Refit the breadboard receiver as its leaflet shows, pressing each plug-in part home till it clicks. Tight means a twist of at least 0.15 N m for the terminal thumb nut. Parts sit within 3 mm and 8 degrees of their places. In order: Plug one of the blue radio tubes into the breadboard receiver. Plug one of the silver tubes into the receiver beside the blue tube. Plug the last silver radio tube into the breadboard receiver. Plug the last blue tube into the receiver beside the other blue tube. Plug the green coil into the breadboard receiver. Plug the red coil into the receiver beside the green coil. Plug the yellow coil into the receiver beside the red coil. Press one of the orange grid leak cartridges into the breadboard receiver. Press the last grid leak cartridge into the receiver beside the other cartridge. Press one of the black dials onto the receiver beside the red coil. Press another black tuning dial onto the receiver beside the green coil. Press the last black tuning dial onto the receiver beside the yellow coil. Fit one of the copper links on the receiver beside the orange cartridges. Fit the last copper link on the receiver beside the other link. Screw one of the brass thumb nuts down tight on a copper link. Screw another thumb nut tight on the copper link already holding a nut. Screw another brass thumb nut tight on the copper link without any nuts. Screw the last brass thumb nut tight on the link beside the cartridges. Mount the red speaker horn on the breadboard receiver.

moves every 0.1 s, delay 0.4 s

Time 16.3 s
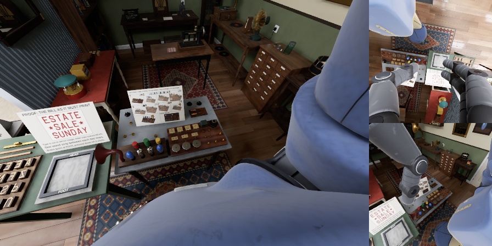C554 R394468252502600497406501467056t500460677i515539678m485538678e502421285 E480554

R499511501488509496500e504506528
R498512502487510496500e504506529
R497513503487512496500e504508531
R495514503486513496500e505509532
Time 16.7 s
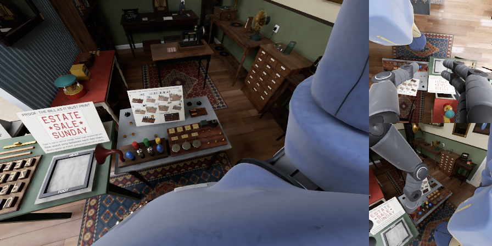C554 R394471252505599486403502475056t500460677i515539678m485538678e503422289 E480554

R493516504486514496500e505510534
R491517506485515496500e507512536
R489519509485516495500e508514538
R487522512486517495500e508515539
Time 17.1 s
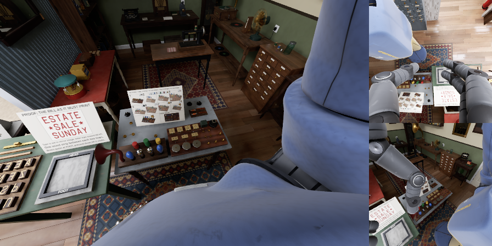C554 R393475253509594467401505489056t500460677i515539678m485538678e505424301 E480554

R485526515486519495500e509517539
R484529518487520495500e510519539
R484533521488520495500e511520540
R484538524489521495500e511522540
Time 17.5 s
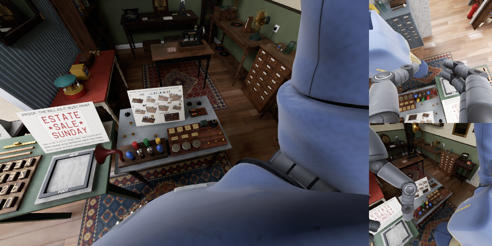C554 R389482255507584447401513509056t500460677i515539678m485538678e506429315 E480554

R484544527491522494500e512524540
R486549529492522494500e512526540
R489554532494522494500e513528539
R492560534496522493500e514529538
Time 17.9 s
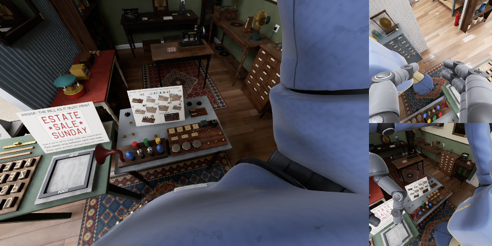C554 R382493262497572431409526531056t500460677i515539678m485538678e509437331 E480554

R497565535498522492500e514530537
R502570536499522491500e514531535
R507573536501521491500e514533533
R513576535504519490500e514534532
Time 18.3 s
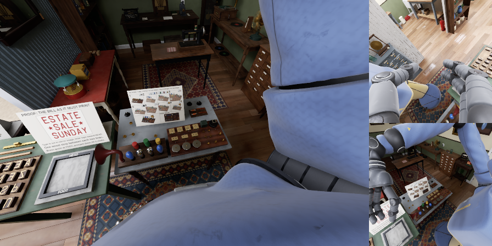C554 R375513275481564426425540553056t500460677i515539678m485538678e513449348 E480554

R520577534505517490500e514534530
R526578533506516490500e514534528
R531578531508515489500e514534525
R537577529509513488500e513535523
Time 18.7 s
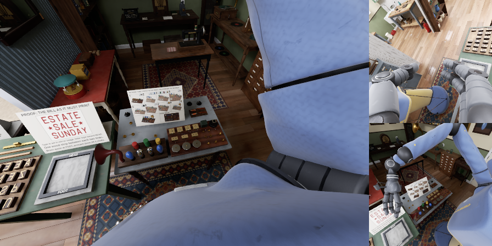C554 R375542290467565432451550571056t500460677i515539678m485538678e518463364 E480554

R542574526510511488500e513534521
R545570524511509489500e513533520
R548566522511508489500e512532517
R550561520511506489500e513532516
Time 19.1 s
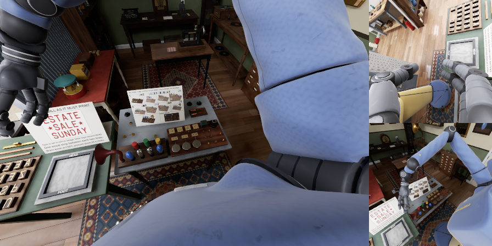C554 R385575306463575445476550583056t500460677i515539678m485538678e525479377 E480554

R551556518511504489500e511530513
R551551517511503489500e510530512
R550546515511502489500e510529511
R549541513511501490500e509528509
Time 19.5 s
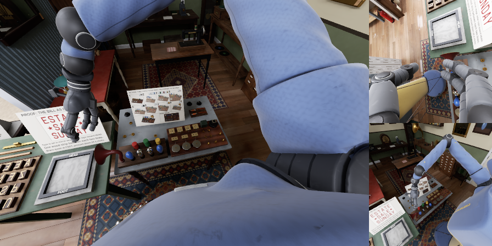C554 R404605317468586461496540591056t500460677i515539678m485538678e531495386 E480554

R546535511510500491500e509524507
R543531510510499492500e510521507
R540526509509498492500e508521506
R536523508508498493500e508520505
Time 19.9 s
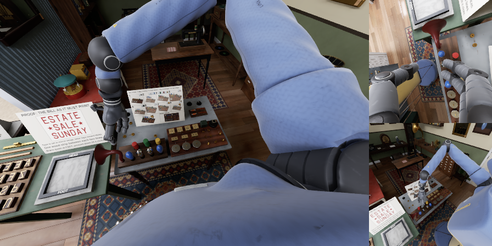C554 R427627326479595475505527596056t500460677i515539678m485538678e537509392 E480554

R531519507507498494500e507518504
R527516506506498495500e507515503
R523512504505498495500e505511502
R519510503505498496500e505509502
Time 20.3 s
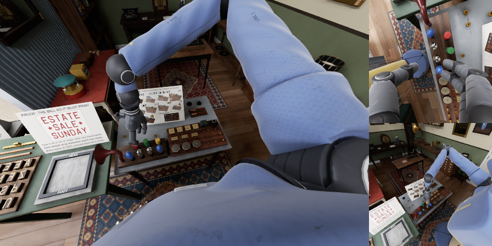C554 R446641332490599488506513599056t500460677i515539678m485538678e541520395 E480554

R514507502504499497500e503507501
R510505501503499497500e504505502
R506504500
hold
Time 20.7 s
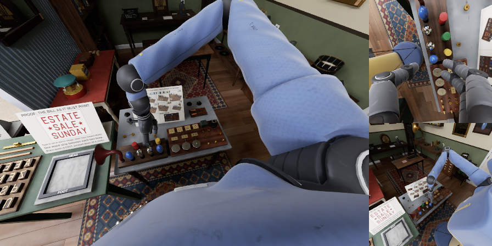C554 R458648335497600496504505600056t500460677i515539678m485538678e544527397 E480554

hold
hold
hold
hold
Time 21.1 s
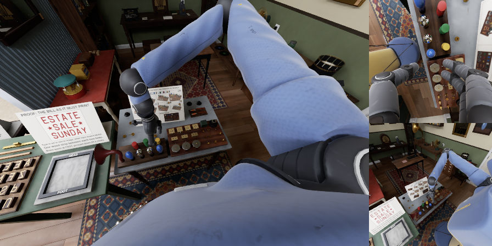C554 R464650337500600500503500600056t500460677i515539678m485538678e545530397 E480554

R498500499
hold
hold
R499513498e497491499
R498525497e491495499
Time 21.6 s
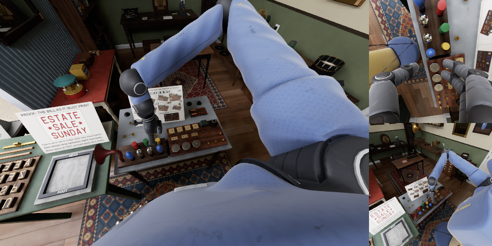C554 R464650337500600500503500600056t500460677i515539678m485538678e544530397 E480554

R496534497e491512501
R495537496500499500500e492525502
R497533497
R498526498
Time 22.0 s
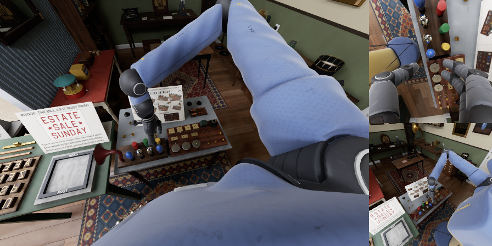C554 R463652337500600500503500600056t500460677i515539678m485538678e543529397 E480554

R498518498501500501500
R499511497
R499506498
hold
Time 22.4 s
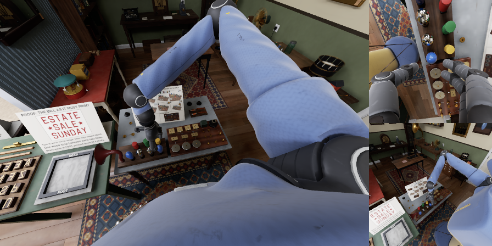C554 R462666336501600500502500600056t500460677i515539678m485538678e538537397 E480554

R500502499
hold
hold
hold
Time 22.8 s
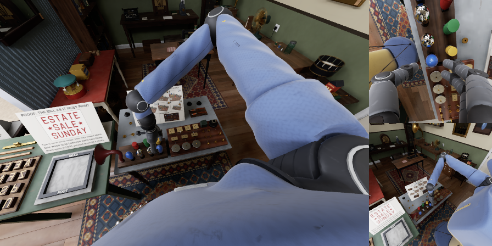C554 R461672336500600500502500600056t500460677i515539678m485538678e537541397 E480554

R500510499t500505500i500495500m500495500
R500520499
R500525499t500505500m500495500
R500524499t500505500i500496500m500495500
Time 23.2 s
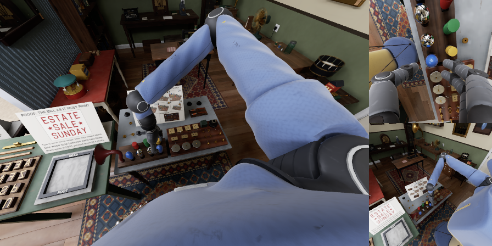C554 R462672336500600500502500600056t500460677i515539678m485538678e537542397 E480554

R500523498t500505500i500496500m500495500
R500521498t500505500i500496500m500495500
R499516499t500505500i500496500m500495500
R499510499t500505500i500496500m500495500
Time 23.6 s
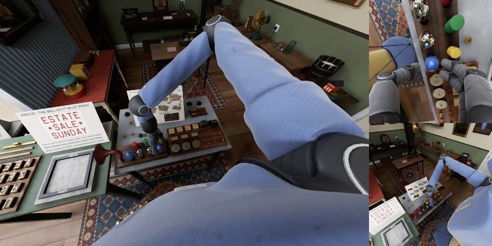C554 R462680336500600500502500600046t500465677i515534678m485533678e536547397 E480554

R500505499t500505500i500496500m500495500
Rt500501500i500496500m500499500
Rt500506498i500496499m500495498
Rt500519493i500487496m500485495
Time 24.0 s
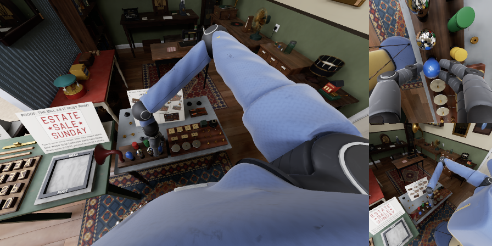C554 R462687336500600500502500600035t500471677i515530678m485528678e536554397 E480554

Rt500531486i500478492m500476491
R499500499t500533484i500475491m500474490
R499498499500501500500i500474491m500473490
R499487499500503500500t500531485i500474490e504485502
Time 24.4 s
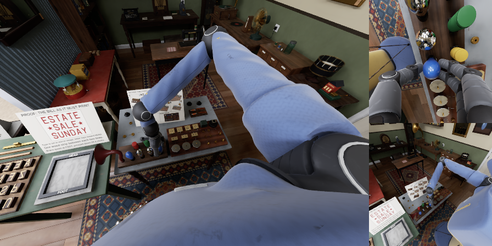C554 R462688336500600500502500600031t500473677i515528678m485526678e536555397 E480554

R500475499500508500500
R503467503500520500500
R506467509500531500500
R509471514500535500500
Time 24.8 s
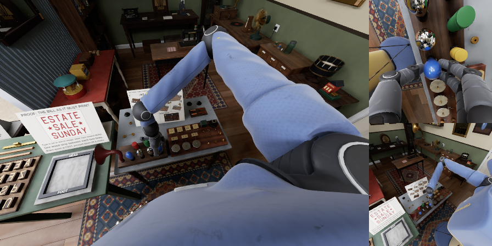C554 R462687336500600500503500600028t500476675i515527677m485525678e536555397 E480554

R511477518500536499500
R513482520500537499500e529487501
R513485520500537500500e530488500
R513488519500536500500
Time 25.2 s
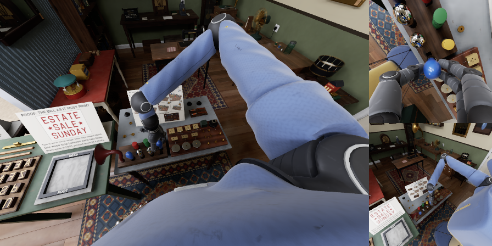C554 R464674339499600500535500594028t500476675i515527677m485525678e541546398 E480554

R513490520500536500500
R513492520500537500500
R513493520500537499500
R514494520500536499500e521484497
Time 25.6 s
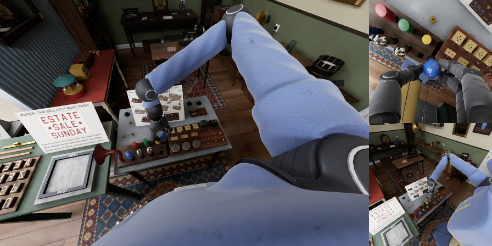C554 R469666347500600500579500562028t500476675i515527677m485525678e553540398 E480554

R513495521501536500500e518475496
R513495521501536500500e521483496
R514496520500536500500e525496496
R515496522500536500500
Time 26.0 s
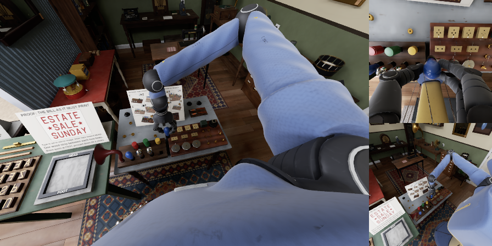C554 R475662357500600499599500512028t500476675i515527677m485525678e565539398 E480554

R515498522500537499500
R515500522501537499500
R514502523501536500500e525503496
R515505523501536500500
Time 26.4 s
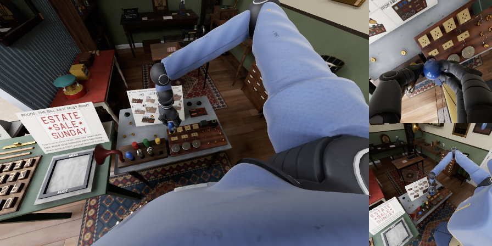C554 R481661366500600500592500460028t500476675i515527677m485525678e574533397 E480554

R515510523501536500500
R514519520500536500500
R511525517500535500500
R507529509501527499500e506519499
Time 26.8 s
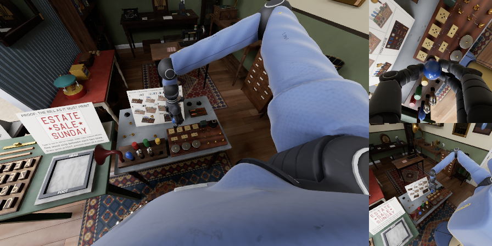C554 R487661377500600500558500418028t500476675i515527677m485525678e584536396 E480554

R502528503501517499500e501516501
R499521499501508500500e500514501
R499512499e501507500
R501509497e502504500
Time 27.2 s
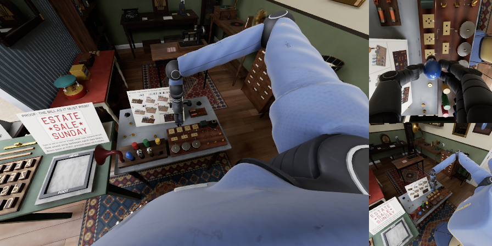C554 R493670385500600499509499400028t500476675i515527677m485525678e591543394 E480554

R500503499e503500500
Re502500500
hold
hold
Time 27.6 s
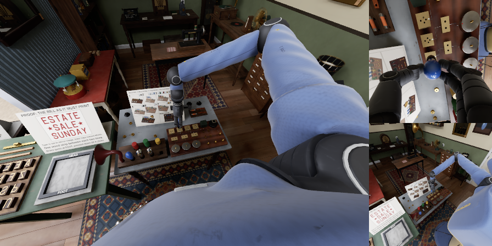C554 R493677385500600500498500400028t500476675i515527677m485525678e590548395 E480554

R498502499499500500500
R497504500
R497504500499500500500t500530486i500473489m500473489
R498505500499500500500
R499505499
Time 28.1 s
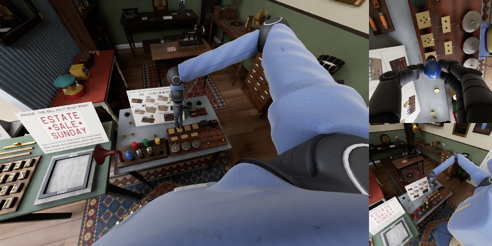C554 R493677386500600500498500400028t500476675i515527677m485525678e590548395 E480554

R500506499
R500505499
R500506499
R499506498
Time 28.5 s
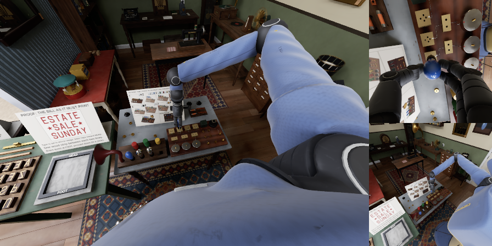C554 R492679386500600498498498400028t500476675i515527677m485525677e590549395 E480554

R499506498
R500506499
R500506499
R500506499
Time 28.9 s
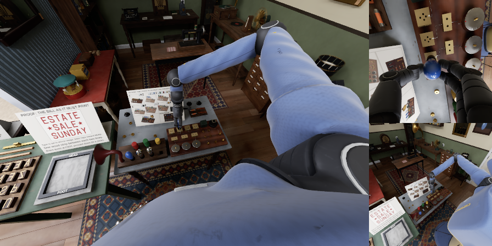C554 R492682386500600498499498400028t500476675i515527677m485525677e589551395 E480554

R499505499
R499505499
R499506499
R500507499
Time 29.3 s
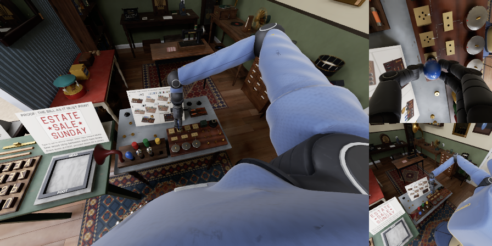C554 R492684386500600498499498400028t500476675i515527677m485525677e589552395 E480554

R500509498
R500511498
Rt500531485i500475491m500474490
R499500499
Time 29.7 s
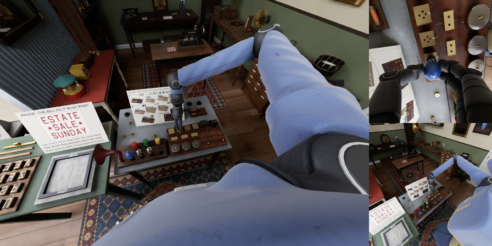C554 R492686386500600498499498400027t500476675i515527677m485525677e589554395 E480554

hold
hold
hold
hold
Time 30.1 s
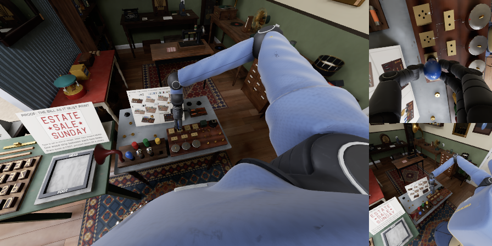C554 R492686387500600498499498400027t500477675i515527677m485525677e588554396 E480554

hold
R499501498t500516494i500486496m500486496
R499500498t500501500i500499500m500499500
R498499498t500499500i500501500m500501500
R498497498t500498500i500503500m500503500
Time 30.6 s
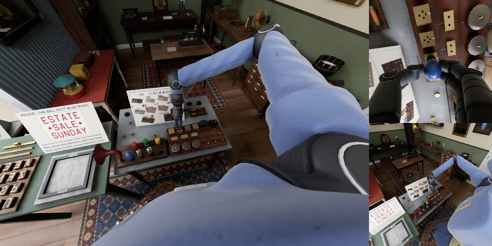C554 R492686386500600498499498400028t500476675i515527677m485525677e589554395 E480554

R499487498t500497500i500503500m500503500
R499474498500499500500t500491500i500508500m500509500
R495465494500496500500t500487500i500512500m500510500
R489463487500492500500i500508500
R476467472500486500500t500494500i500502500m500505500e479476505
R463474458500479500500t500499501
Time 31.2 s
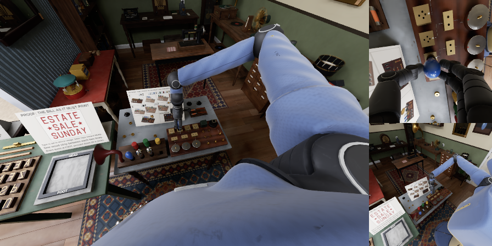C554 R492684386500600498499498400035t500472676i515531677m485528678e589553395 E480554

R455484450501475499500t500500501
R452493448501473499500e439495507
R451495448500473500500e435494504
R453496447500474500500
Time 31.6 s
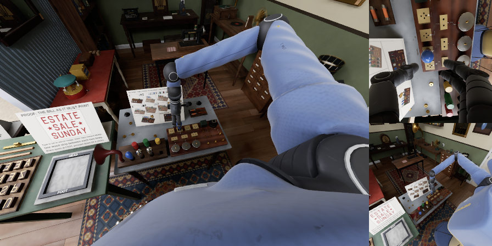C554 R487670380499600498510498401056t500460676i515540678m485537678e586545396 E480554

R453496449500477500500
R456502450500481500500e435501494
R461506458500489501500e441488491
R470511467e452489490
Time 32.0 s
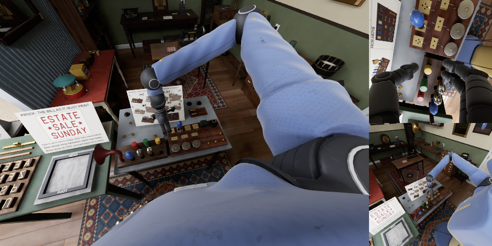C554 R468664359501600500547499412056t500460677i515538678m485538678e560540399 E480554

R481517479e470503493
R492524489499500500500
R497521496
R499514499
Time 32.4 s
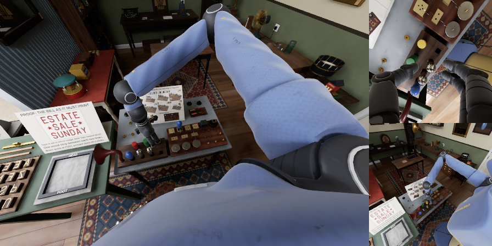C554 R451664339501600501569500428056t500460677i515538678m485538678e531538396 E480554

R499508499
R499504498
hold
hold
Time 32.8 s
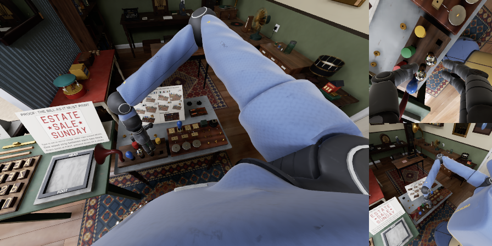C554 R446672333501600500570499428056t500460677i515538678m485538678e521541394 E480554

R500501499
hold
hold
hold
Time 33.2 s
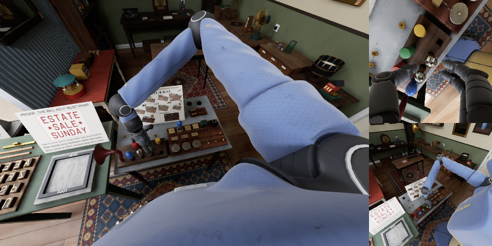C554 R445674333500600500569500428056t500460677i515538678m485538678e521543394 E480554

hold
R498512499t500504500i500497501m500496500
R498523499t500505500i500496501m500495500
R499527499t500505500i500496500
R500525499t500505500i500495500m500495500
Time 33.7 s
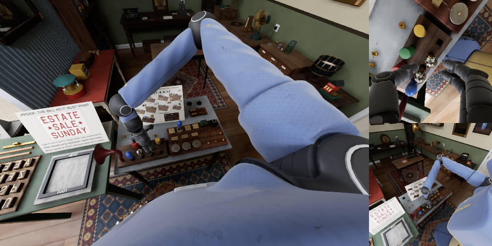C554 R446674333500600500569500428056t500460677i515538678m485538678e521543394 E480554

R500520499t500505500i500494500m500495500
R500513498t500505500m500495500
R499506499t500505500i500495500m500495500
Rt500505500i500495500m500495500
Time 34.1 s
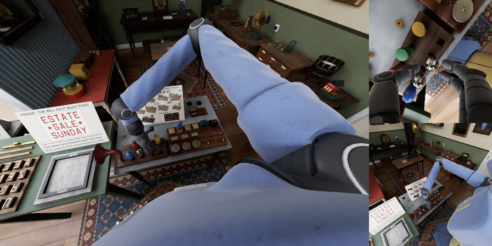C554 R445681333501600499569499428048t500464677i515535678m485534678e520549394 E480554

Rt500505500i500495500m500495500
R500501499t500501500i500499500m500495500
Rt500501499i500499499m500500501
Rt500514495i500489496m500491497
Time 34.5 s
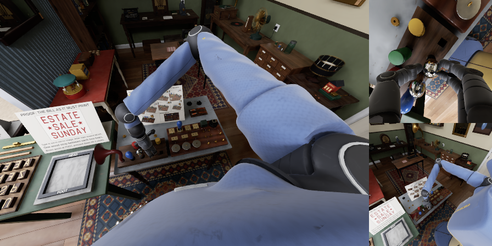C554 R445687333500600500569499428037t500470677i515530678m485529678e520554394 E480554

Rt500526490i500480494m500483494
Rt500525490i500480493m500482493
Ri500480494
Rm500482494
